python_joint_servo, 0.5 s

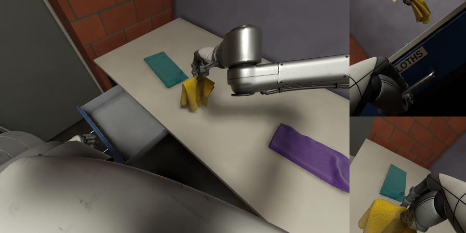R joints 89 38 -88 126 41 -62 81, 537 98 1042, 7 6 -100, 75 65 10, 0, tips 18 48 132, 27 64 136, 7 65 136, -11 57 132. L joints -46 34 10 86 -36 49 56, 222 504 717, 49 -21 -85, -78 33 -53, 0, tips 19 -50 131, 19 -59 135, 6 -54 133, -11 -57 131. Torso joints 745. Base. Head 22 58. Camera 117 28 1429, 49 20 -85, 37 -93 0
right.servo_j([1.551, 0.669, -1.542, 2.199, 0.722, -1.078, 1.420])
right.gripper.move(0.000)
right.move_thumb(0.018, 0.048, 0.132)
right.move_index(0.027, 0.064, 0.136)
right.move_middle(0.007, 0.065, 0.136)
right.move_ring(-0.011, 0.057, 0.132)
left.servo_j([-0.801, 0.586, 0.175, 1.496, -0.620, 0.859, 0.973])
left.gripper.move(0.000)
left.move_thumb(0.019, -0.050, 0.131)
left.move_index(0.019, -0.059, 0.135)
left.move_middle(0.006, -0.054, 0.133)
left.move_ring(-0.011, -0.057, 0.131)
torso.move(0.745)
base.move(0.000, 0.000, 0.000)
head.move(0.384, 1.011)

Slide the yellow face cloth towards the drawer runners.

right.servo_j([1.525, 0.764, -1.534, 2.073, 0.776, -1.084, 1.416])
right.move_thumb(0.021, 0.075, 0.118)
right.move_index(0.022, 0.043, 0.128)
right.move_middle(0.006, 0.051, 0.130)
right.move_ring(-0.011, 0.056, 0.132)
left.servo_j([-0.801, 0.585, 0.176, 1.493, -0.619, 0.861, 0.971])
left.move_thumb(0.021, -0.073, 0.119)
left.move_index(0.021, -0.041, 0.127)
left.move_middle(0.006, -0.051, 0.131)
left.move_ring(-0.011, -0.054, 0.130)
torso.move(0.748)
